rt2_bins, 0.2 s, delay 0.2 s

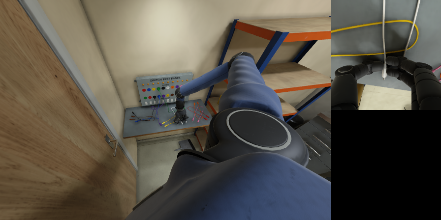R 497 -664 3, -10 -8 -99, -32 -94 11, 4, tips 0 -16 158, 15 9 160, -15 12 160. Base. Head -44 46. Camera 112 -66 912, 49 -48 -73, -70 -72 0

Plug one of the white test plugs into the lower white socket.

0 128 128 128 128 128 128 255 128 128 128 128 128 128 128 127 128 128 128 128 128 128
